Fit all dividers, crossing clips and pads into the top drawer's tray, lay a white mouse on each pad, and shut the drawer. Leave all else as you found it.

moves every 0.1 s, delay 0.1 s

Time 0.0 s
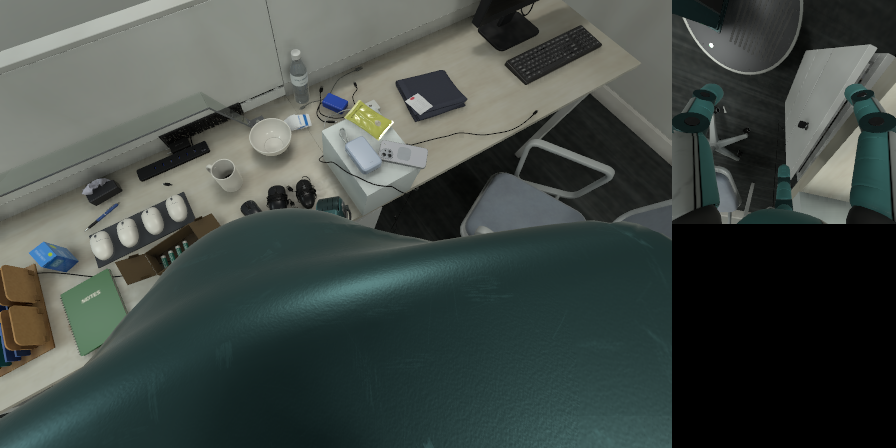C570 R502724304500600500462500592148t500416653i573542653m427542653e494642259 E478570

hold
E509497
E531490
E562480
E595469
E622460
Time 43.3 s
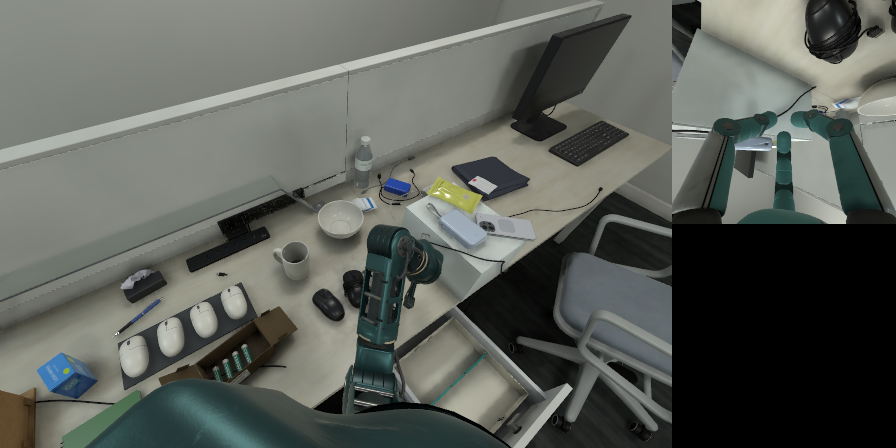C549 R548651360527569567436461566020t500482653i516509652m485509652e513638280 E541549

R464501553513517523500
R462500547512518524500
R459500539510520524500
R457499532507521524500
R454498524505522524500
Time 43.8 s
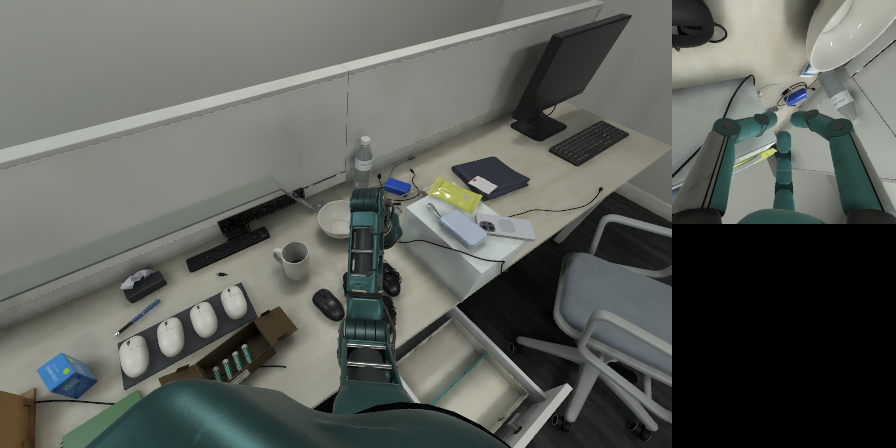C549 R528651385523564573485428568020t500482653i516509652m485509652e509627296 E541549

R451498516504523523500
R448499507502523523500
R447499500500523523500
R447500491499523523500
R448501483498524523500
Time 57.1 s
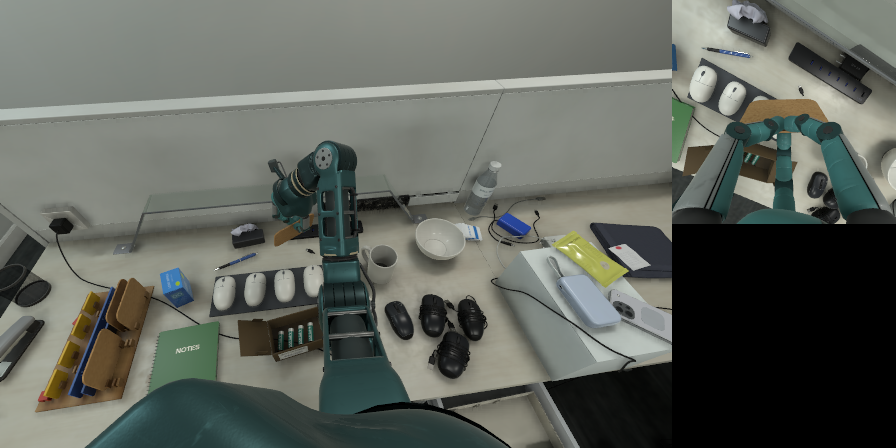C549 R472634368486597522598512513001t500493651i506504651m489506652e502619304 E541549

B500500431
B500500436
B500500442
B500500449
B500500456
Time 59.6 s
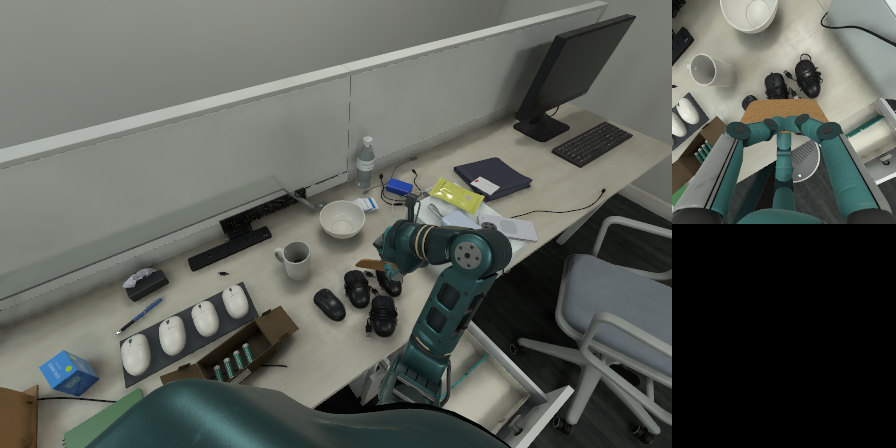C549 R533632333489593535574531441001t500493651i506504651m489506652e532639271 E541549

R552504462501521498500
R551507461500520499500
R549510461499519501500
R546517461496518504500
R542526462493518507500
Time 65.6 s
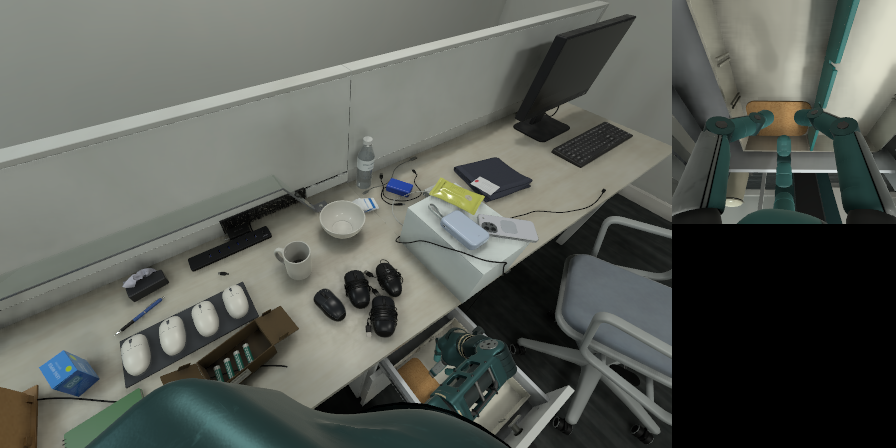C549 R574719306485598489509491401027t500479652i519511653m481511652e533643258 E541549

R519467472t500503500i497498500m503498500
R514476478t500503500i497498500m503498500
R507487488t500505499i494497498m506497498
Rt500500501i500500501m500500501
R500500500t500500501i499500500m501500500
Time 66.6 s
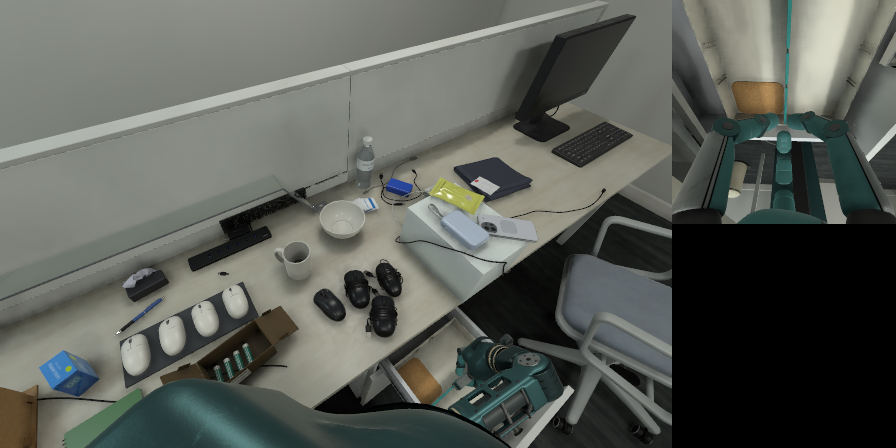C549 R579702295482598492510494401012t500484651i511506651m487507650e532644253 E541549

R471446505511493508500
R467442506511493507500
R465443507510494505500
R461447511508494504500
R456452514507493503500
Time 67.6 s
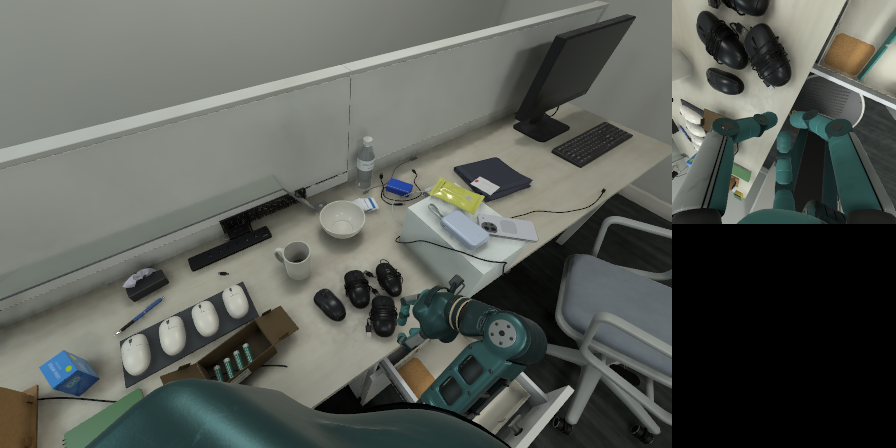C549 R534654309465593508538522410019t500482652i515509652m485509652e524646254 E541549

R435491519495480509500
R434495516493479509500
R432498513491478508500
R432500510489477506500
R431502507488477505500
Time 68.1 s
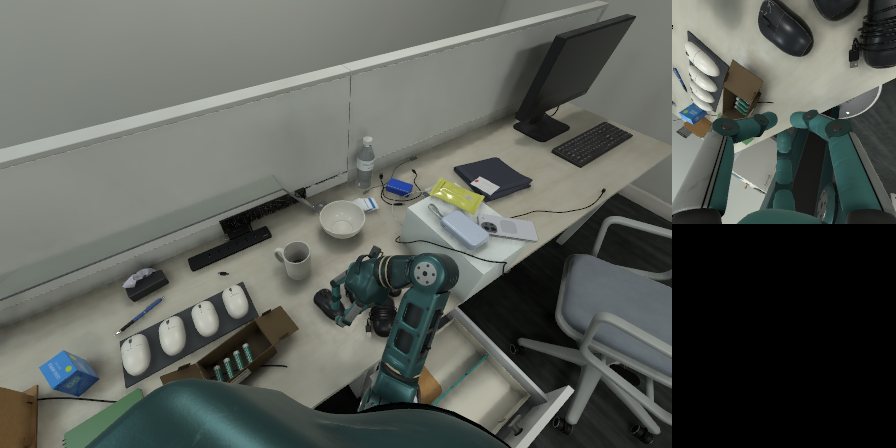C549 R495650317455586476570517431019t500482652i515509652m485509652e516643269 E541549

R430502503489477504500
R429502500489477502500
R429500497491478500500
R429499495493479498500
R429498493497480497500
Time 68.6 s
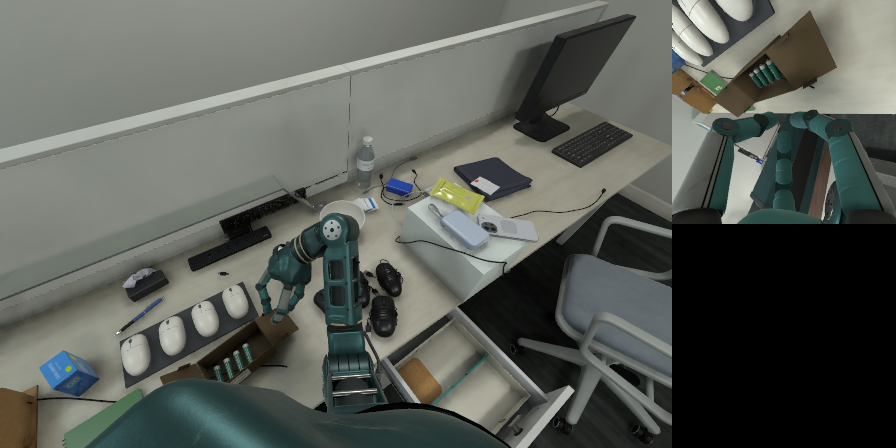C549 R462651316469579446591508460019t500482652i515509652m485509652e504639280 E541549

R429496491500480496500
R430495488504481495500
R430494486508483496500
R431493484512484497500
R431492481515485498500
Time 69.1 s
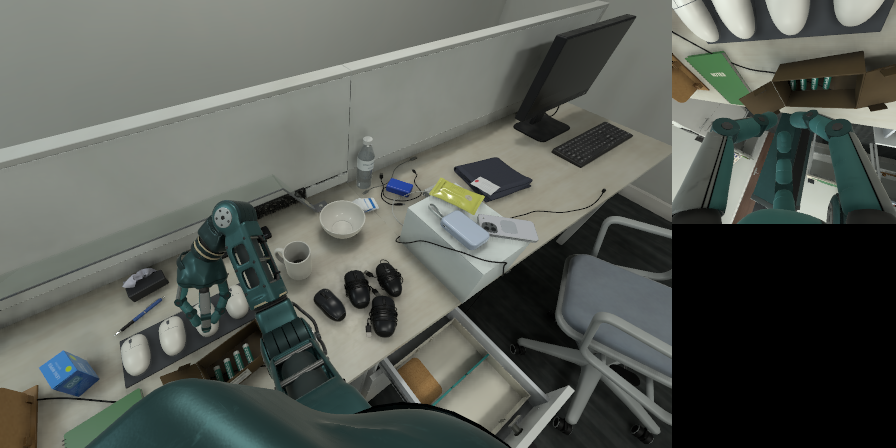C549 R426649309497583444600500495019t500482652i515509652m485509652e479628289 E541549

R432492478516486500500
R433493476517487501500
R435494475519488503500
R436494473520490505500
R439495471519491506500
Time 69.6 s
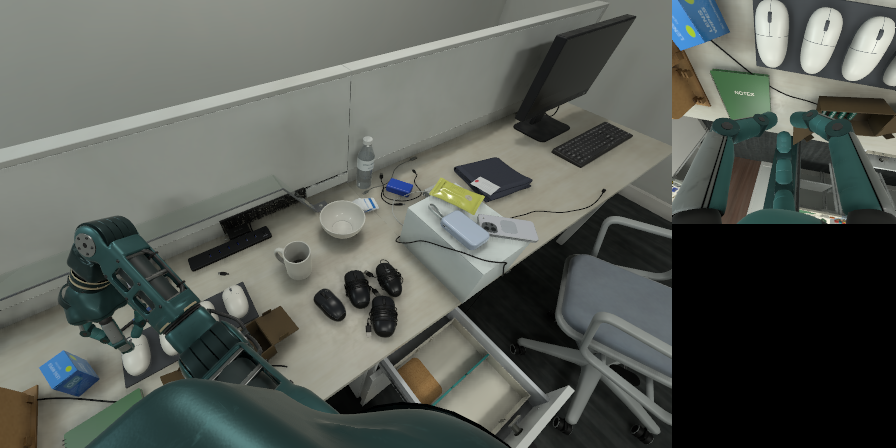C549 R390646298507596473598498520019t500482652i515509652m485509652e454616282 E541549

R443496470518492506500
R455496475515494506500
R470497483511496505500
R485498492506498503500
hold
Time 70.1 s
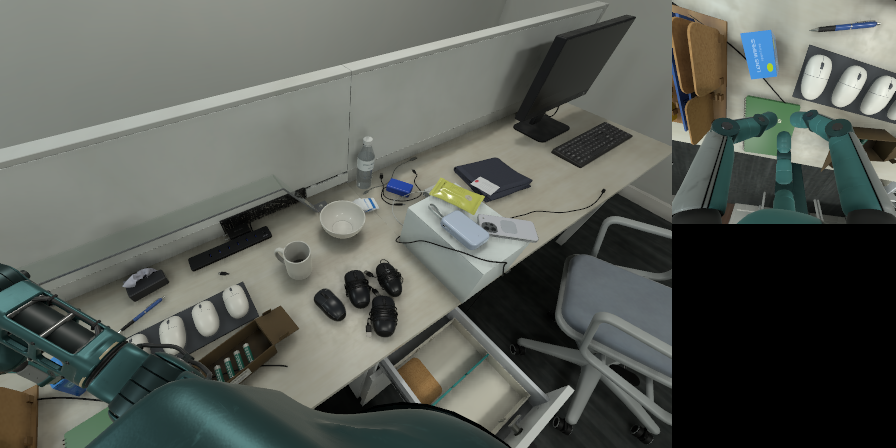C549 R367644287501600499595499531019t500482652i515509652m485509652e441609269 E541549

hold
hold
R499501499
B496500510
R500500499 B489500527
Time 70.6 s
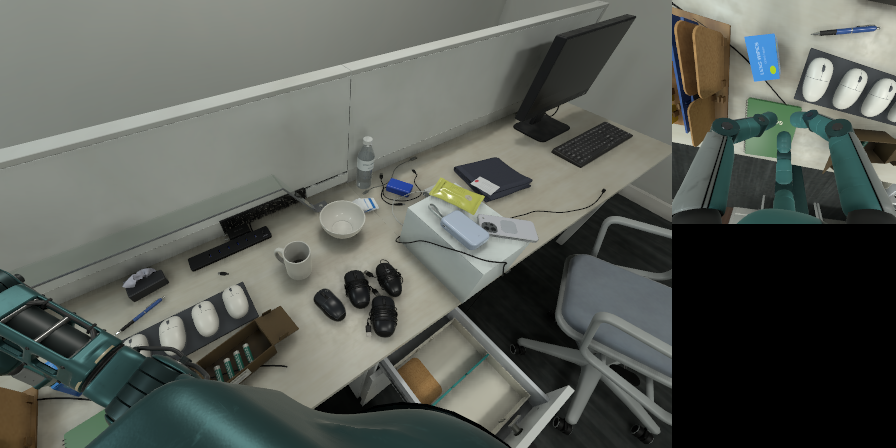C549 R366644286500600500595500531019t500482652i515509652m485509652e440609267 E541549

B482499545
R498500496 B477499557
B475499561
B477499557
B481499547
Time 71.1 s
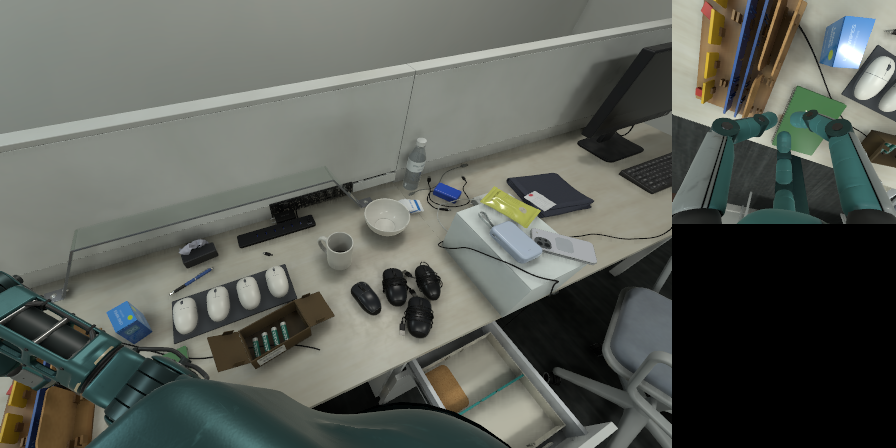C549 R366644286500600500595500531019t500482652i515509652m485509652e443609270 E541549

B488500530
hold
R502500503
hold
hold
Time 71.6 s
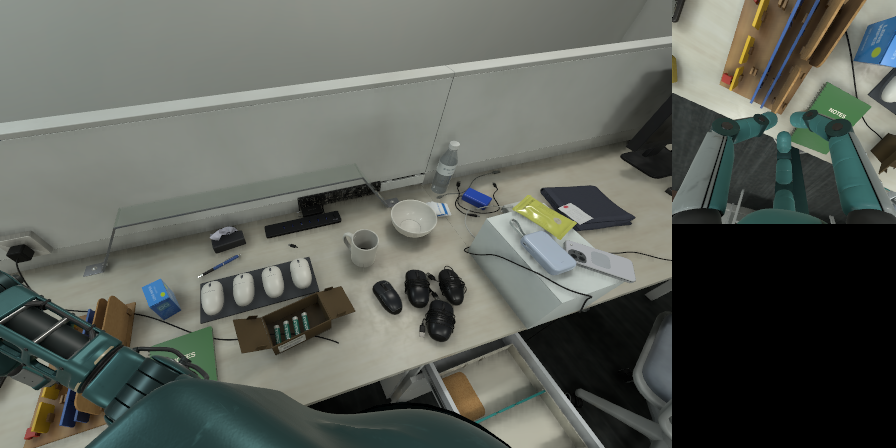C549 R366644286500600500595500531019t500482652i515509652m485509652e440609267 E541549

hold
hold
hold
hold
R501502501
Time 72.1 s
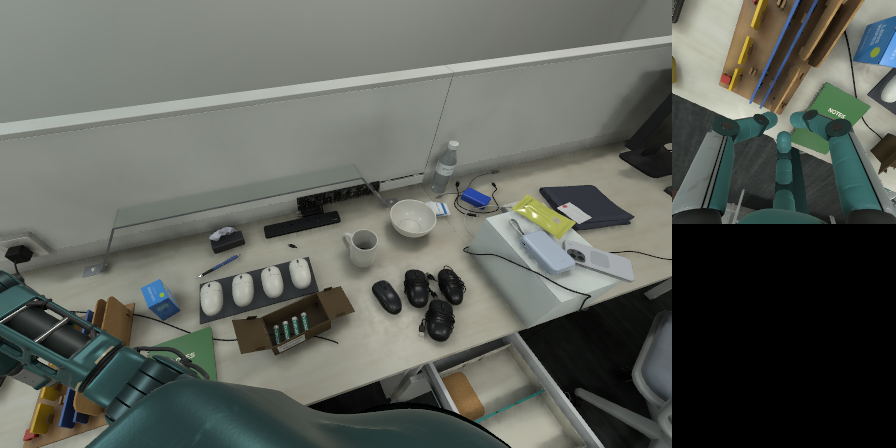C549 R366644286500600500595500531019t500482652i515509652m485509652e440609268 E541549

R501506501
R501510501
R500512500
R500511500
R500508500
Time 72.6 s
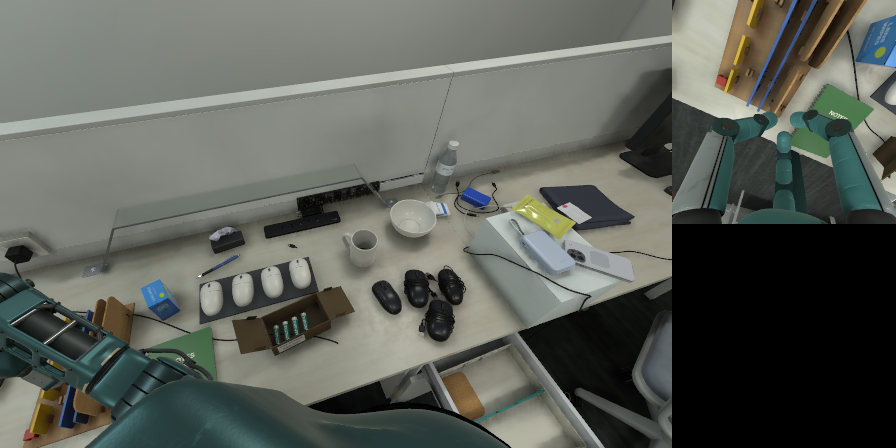C549 R366648286500600500595500531019t500482652i515509652m485509652e441610267 E541549

R500504500
hold
hold
R500509500
R499519500
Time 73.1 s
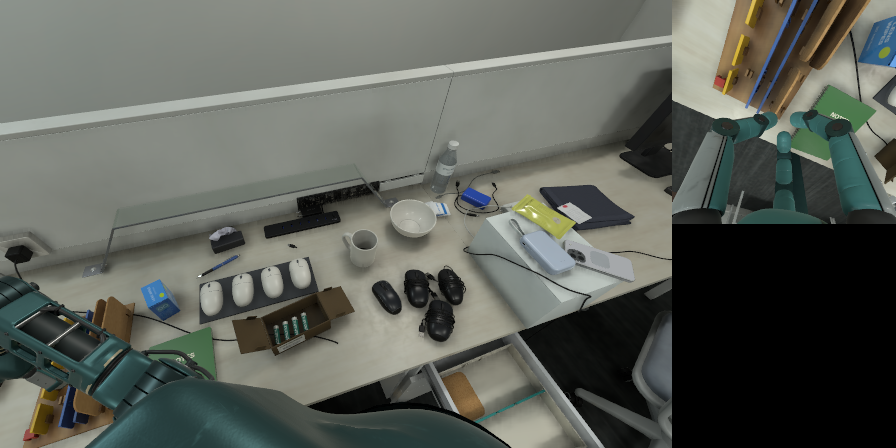C549 R366650287500600500595500531019t500482652i515509652m485509652e441611267 E541549

R500525500500499500500
R499525500
R500521500
R500516500
R500511500
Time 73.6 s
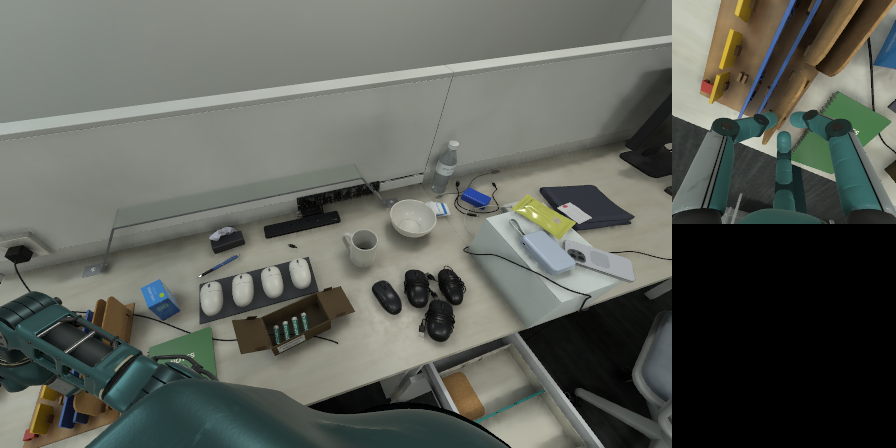C549 R366662286500600500595500531019t500482652i515509652m485509652e443613267 E541549

R500508500
hold
hold
Rt500502500i498499500m502499500
Rt500504500i496498500m504498500
hold
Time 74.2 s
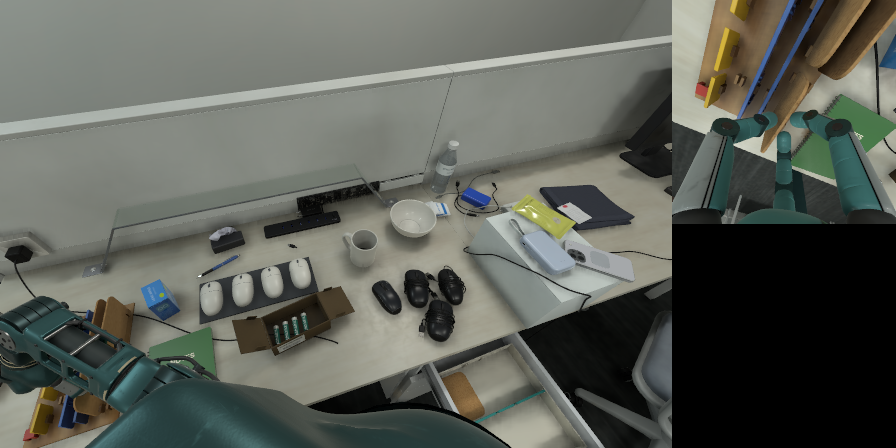C549 R366665287500600500595500531018t500482652i515509652m485509652e443614266 E541549

Rt500504500i496498500m504498500
Rt500504500i496498500m504498500
Rt500504500i496498500m504498500
Rt500499500i495497500m505497500
Ri495497500m500500499
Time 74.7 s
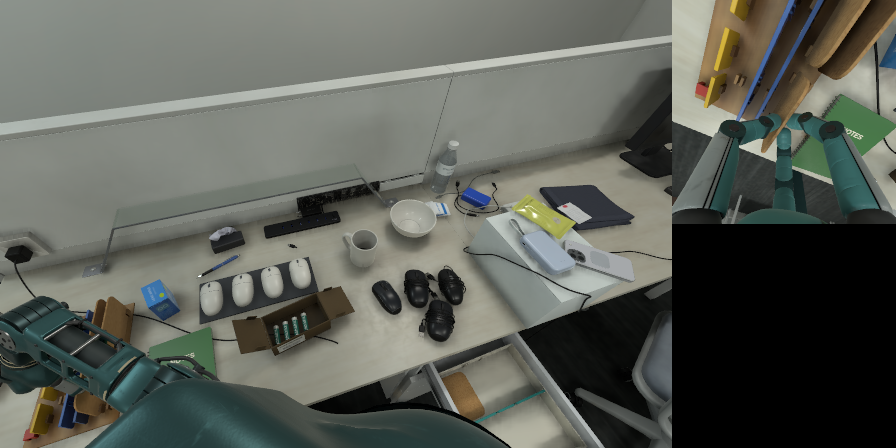C549 R366665287500600500595500531007t500488653i510506653m490506653e443614266 E541549

Ri494497499
Rt500506498i495497496m506497497
Rt500511496i491495493m511494494
Rt500514494i488493491m515491492
Rt500512494
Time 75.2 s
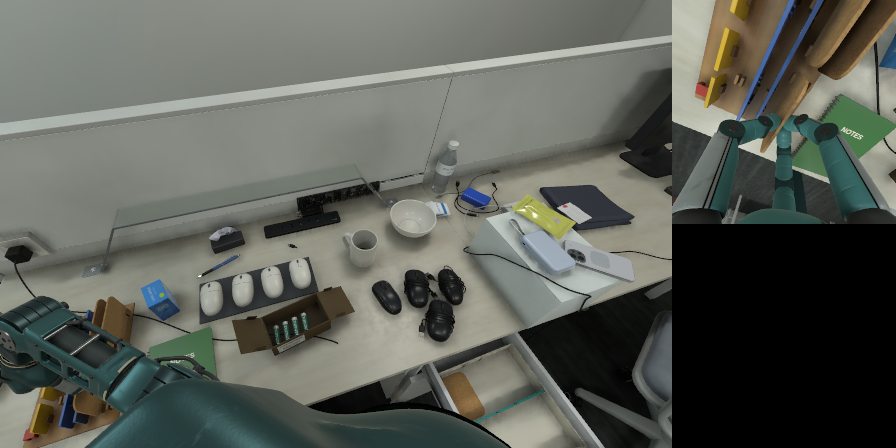C549 R366665287500600500595500531002t500488652i506504652m493504651e443614266 E541549

R500497500
R500493500
R500488500m512493492
R500484500
R500478500
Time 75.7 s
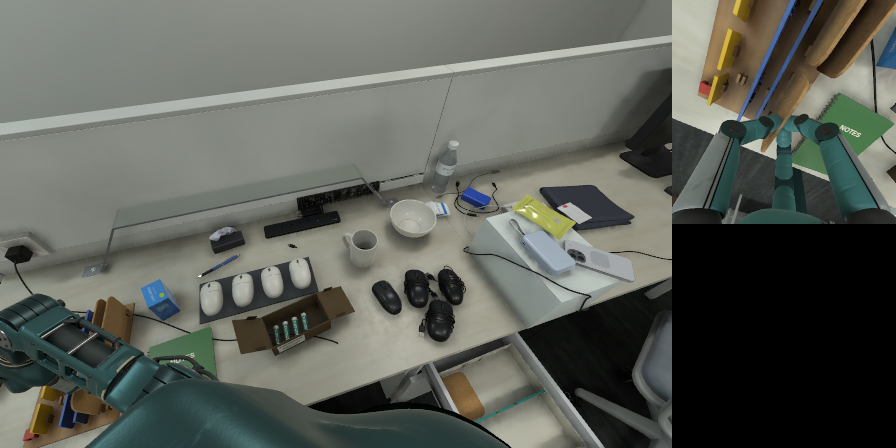C549 R366662287500600500595500531001t500488652i506504652m494504651e443614266 E541549

R500471500
R500464500
R500459500
R501465500
R501475499
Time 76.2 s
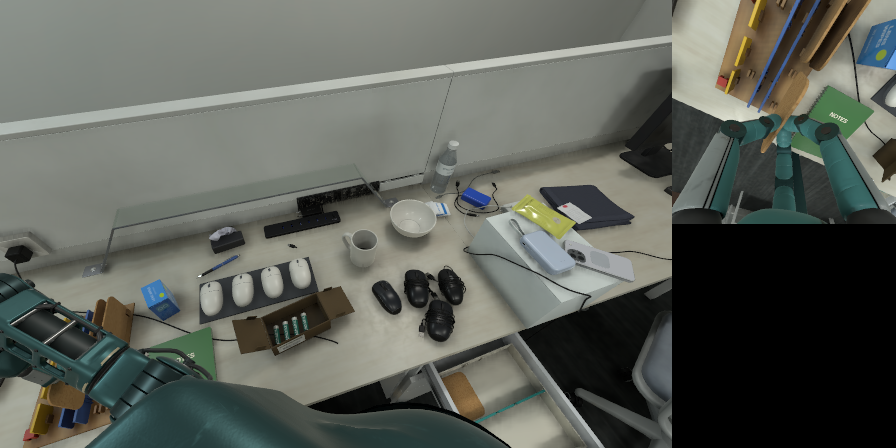C549 R366646287500600500595500531001t500488652i506504652m494504651e440609268 E541549

R500487500
hold
R500500500i489493493
hold
R500499499
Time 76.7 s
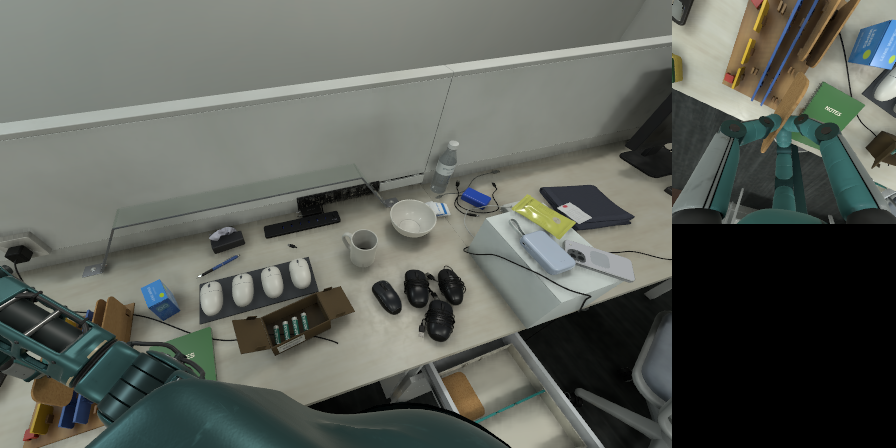C549 R366639287500600500595500531001t500488652i506504652m494504651e439607268 E541549

R500495500
R500492500
R500490500
R501490500
R500493500
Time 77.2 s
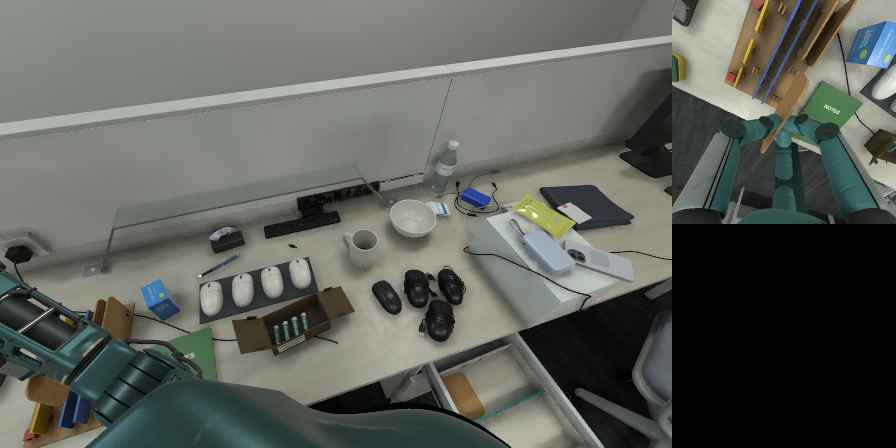C549 R366635286500600500595500531001t500488652i506504652m494504651e438605269 E541549

hold
hold
Ri490493493m513493491
B500500499
B504500490
Ri488493492 B511500473
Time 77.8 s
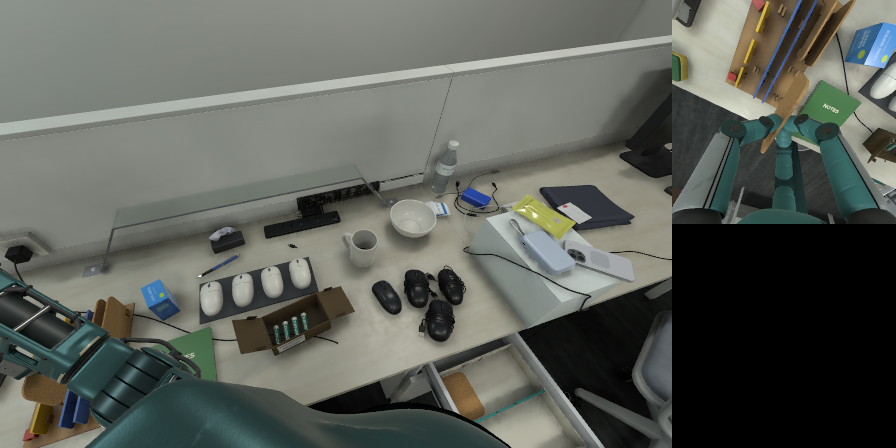C549 R366634287500600500595500531001t500488652i506504652m494503651e438605269 E541549

R502500502 B517499453
B522499439
R503499504 B524498434
B523498437
B519499446
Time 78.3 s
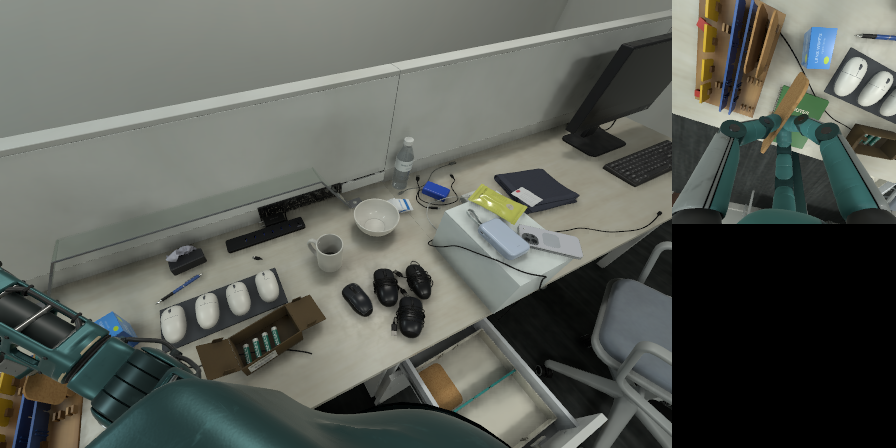C549 R366634287500600500595500531001t500488652i506504652m494504651e438605268 E541549

B514499463
R499500497 B507499482
R499500497
R498501497
hold
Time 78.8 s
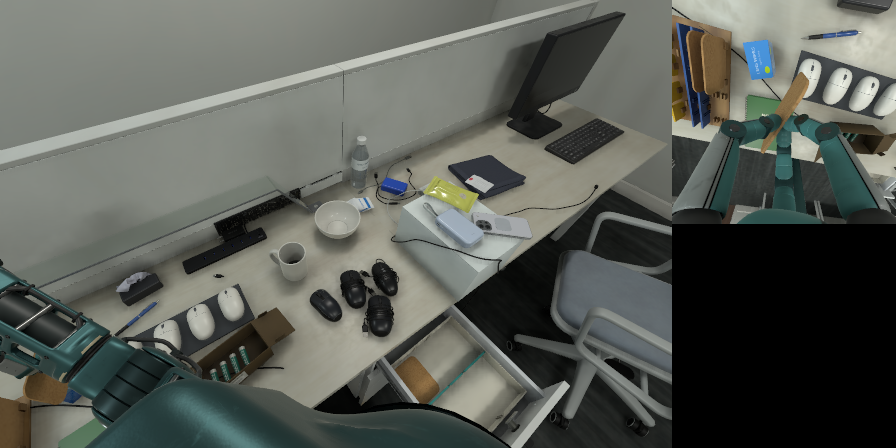C549 R366634287500600500595500531001t500488652i506504652m494504651e438605268 E541549

hold
R501499501
hold
hold
hold
